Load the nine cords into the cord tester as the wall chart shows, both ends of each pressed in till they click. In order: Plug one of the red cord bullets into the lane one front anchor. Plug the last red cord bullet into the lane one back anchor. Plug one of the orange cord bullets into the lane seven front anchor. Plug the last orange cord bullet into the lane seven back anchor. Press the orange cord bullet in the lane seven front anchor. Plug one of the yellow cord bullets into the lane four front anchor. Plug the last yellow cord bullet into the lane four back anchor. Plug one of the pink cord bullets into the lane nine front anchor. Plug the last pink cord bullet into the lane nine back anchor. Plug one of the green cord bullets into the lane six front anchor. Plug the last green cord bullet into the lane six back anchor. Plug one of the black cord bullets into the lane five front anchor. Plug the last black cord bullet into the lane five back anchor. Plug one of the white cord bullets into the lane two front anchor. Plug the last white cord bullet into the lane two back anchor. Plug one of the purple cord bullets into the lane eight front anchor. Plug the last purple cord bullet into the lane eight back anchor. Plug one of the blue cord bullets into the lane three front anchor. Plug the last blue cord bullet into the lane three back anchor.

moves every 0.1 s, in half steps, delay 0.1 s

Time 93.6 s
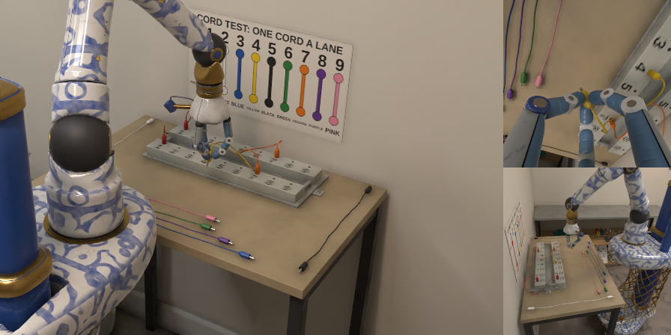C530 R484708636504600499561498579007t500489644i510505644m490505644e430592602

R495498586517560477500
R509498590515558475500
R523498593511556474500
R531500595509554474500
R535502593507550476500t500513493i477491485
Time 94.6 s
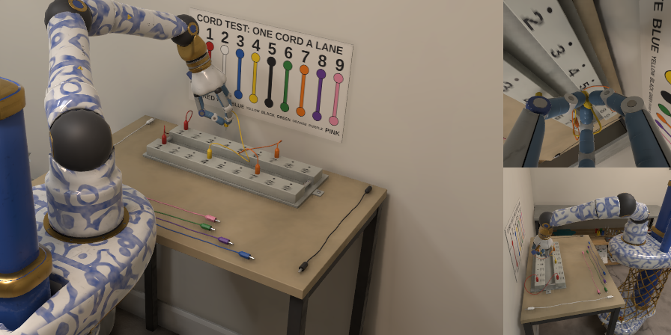C530 R493709682543590496590457502007t500489644i510505644m490505644e411631628

R506538510500500500500
R504530502500500500500
hold
R500504498
Ri477492485m524491484
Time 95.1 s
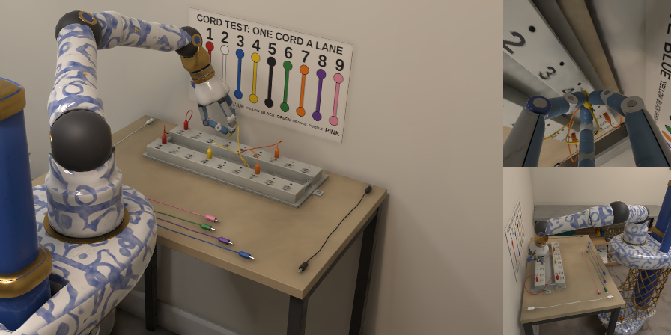C530 R495717685544590496590456502007t500489644i510505644m490505644e414638631

hold
hold
R502504500502500502500
R504510500504500504500
R504510500502500504500
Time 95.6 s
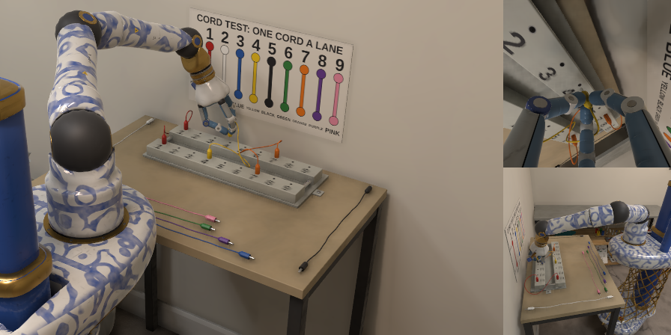C530 R495718685543590497590457501007t500489644i510505644m490505644e414637631

R502508500
R500510500t500512493i476491484m524491483
R500512500
hold
hold
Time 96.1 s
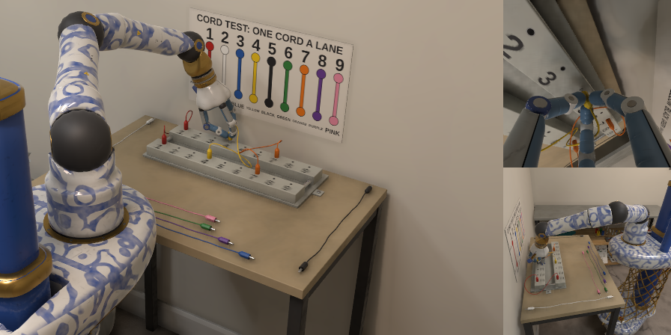C530 R496720685542591497591458501007t500489644i510506644m490505644e416638631

hold
R500510500
R500518500
R500524500
R500524498t500511495i477491485m524491484
R502522498
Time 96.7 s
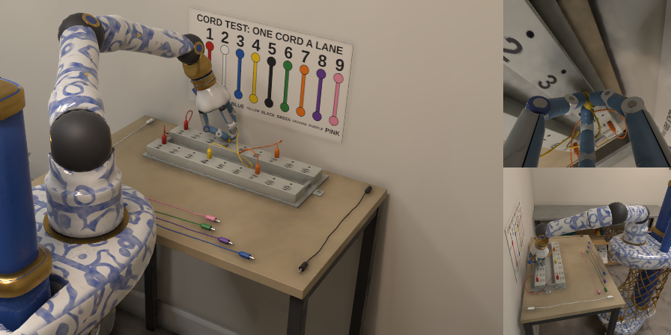C530 R496722685542591498591458501007t500490643i510507644m490506644e416639631

R502514500
Rt500513492i479487485m521487485
hold
R502512500500496502500
R502508498500478502500
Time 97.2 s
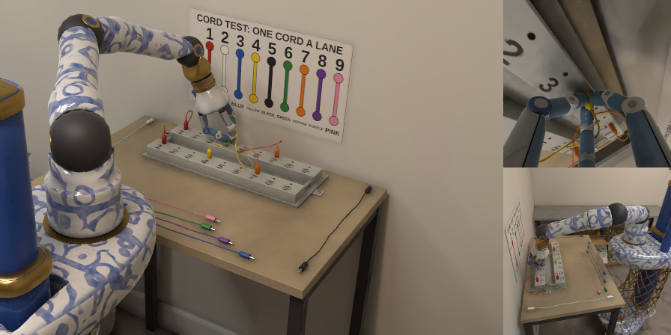C530 R495723685542591498591458501006t500491643i510507644m489506644e416640631

R502504496500458500500
R504504496498448500500
R504504496498444500500
R504504496500444500500
R504506496500448500500
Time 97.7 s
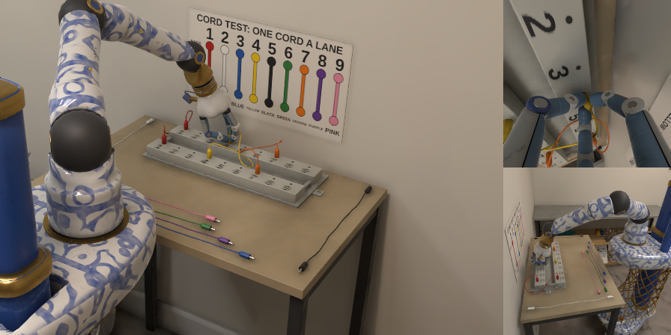C530 R495723685539591515583458538007t500490643i509507644m488503644e417628628

R504510498500466500500
R504512498
hold
R504512500
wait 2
R502504500t500512494i483486487m521492488
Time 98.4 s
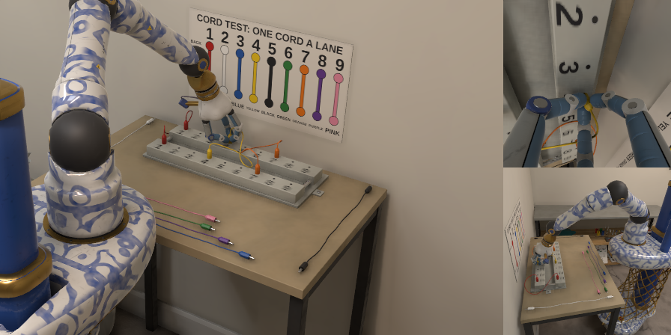C530 R495723685536591522574458553006t500490643i508509644m488502643e424620625

R500500500500500500500t500503499i493492495m511497496
R500500500t500490503i507500502m496506502
R502500500t500487503i512503503m492509503
Rt500486503i513504503m491510503
Rm493508502
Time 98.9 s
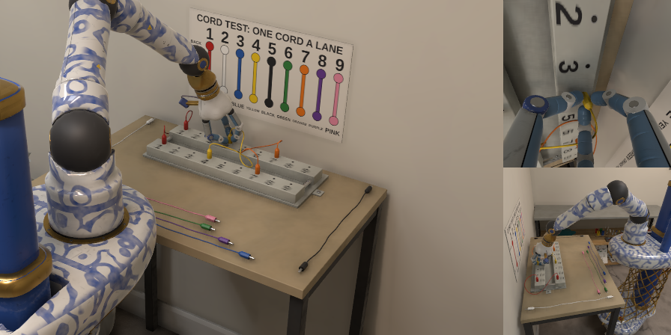C530 R495723685536591522574458553016t500484645i513508645m485506645e424620625

Rt500491502i503502500m497503500
R498500500t500491503m500501500
R498486500t500491503e490498498
R500468498500498500500t500497502i497499500m502499500
R500446490498490502500t500505500i496498500m504497500
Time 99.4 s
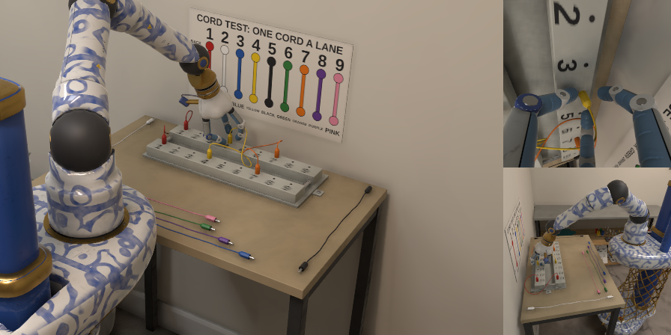C530 R495722685536591522574458553032t500475647i521512646m479512647e423619625

R499436474496482506500m504497500
R496450444490466510500i499499500m501499500
R493472418486450512500i498499499m502499499
R493490410484440513500t500502500i499499500m501500500
R491502410480436513500m502499500
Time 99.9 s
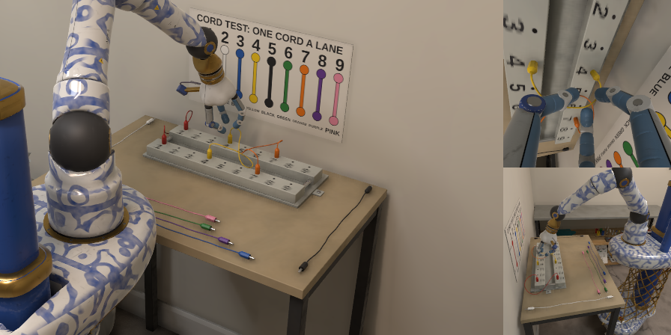C530 R494709674524594525560466572024t500480647i517510646m483510646e431603613

R491510414476434513500
R491510418476434511500m501500500e539484475
R491510422476434507500
R489510422474432503500
R491510422474432501500m499500500
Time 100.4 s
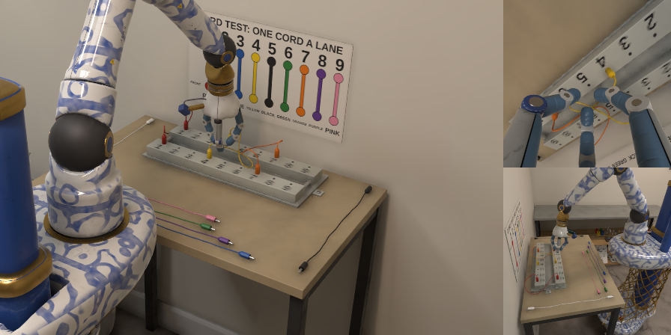C530 R491711651503599514509486599021t500482647i516509646m485509646e444594603

R491512422474434497500
R489512422474434493500
R487510420476434491500
R487510416478436489500
R487512416482440489500
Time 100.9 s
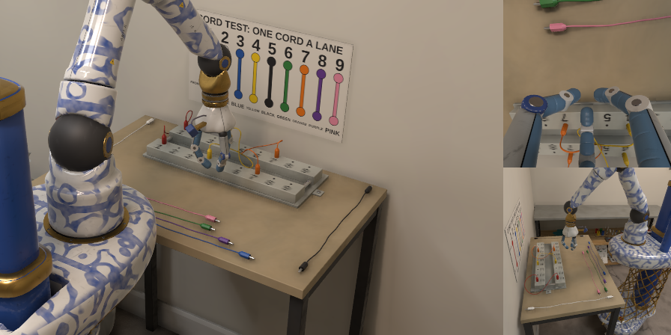C530 R488714630505600493450508586021t500482647i516509646m484509646e444591598

R487514420484448489500
R487516426488458488500
R490524440492468490500
R492532456494478492500
R497532476496488496500
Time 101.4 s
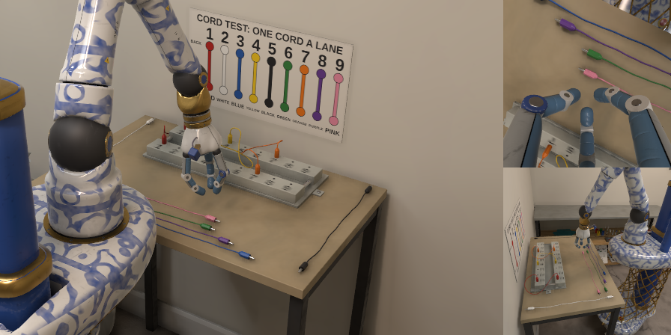C530 R485718609519597487419523554021t500482647i516509646m484509646e439587594

R500528492
R500516498
hold
hold
hold
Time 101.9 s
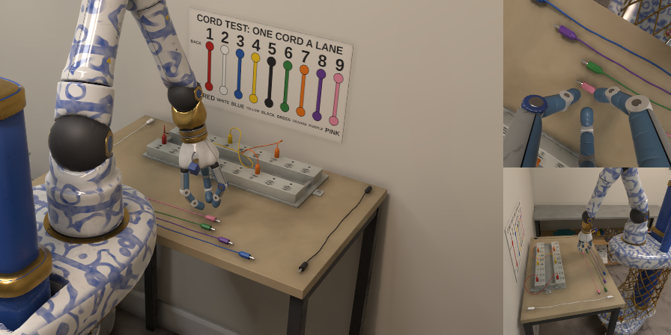C530 R485724606522597487417526550021t500482647i516509646m484509646e440590598

R500518498500498498500
R500534498498496498500
R502532500
R502524500500498500500
R500518498
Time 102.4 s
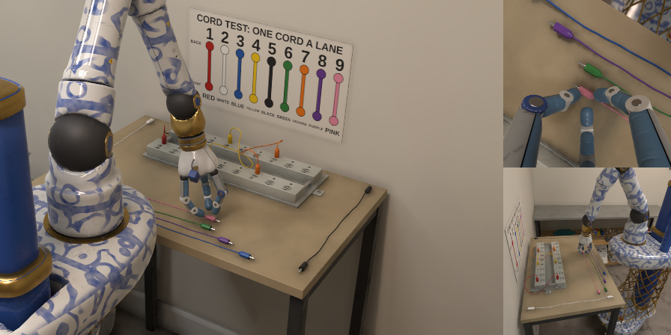C530 R485729606523596486416527548021t500482647i516509646m484509646e441593603

R500512500
R502506498
R506504496500500498500
R506508496494500488500
R504510496485500477500t500502500i498499500m502499500
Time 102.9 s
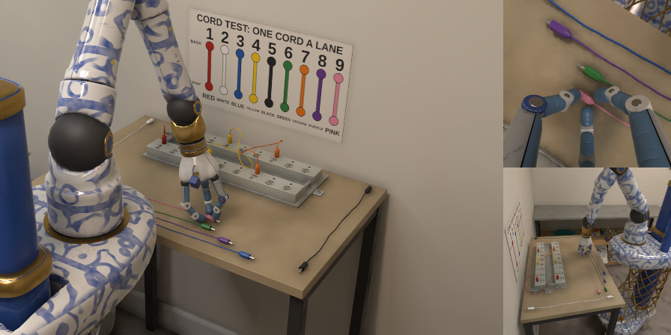C530 R486732606523596486416527547020t500482646i516509646m484509646e442596605

R500510498481500469500t500499500i496498500m504498500
R504510498483500469500i497499501m503499501
R508508498489500478500i498500501m503500501
R508506498t500503499i500502500m500502500
R508506496t500505499i497501499m503501499
